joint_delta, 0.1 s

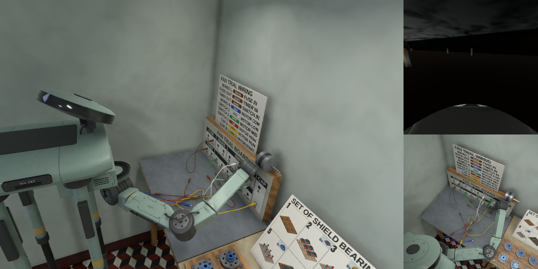R joints 61 88 -66 81 -72 91 -154, 803 -110 76, 19 49 -85, 0 -86 -50, 26. Torso joints 529. Base. Camera 185 -874 867, 40 79 -46, 90 -42 7

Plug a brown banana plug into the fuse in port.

B500500500
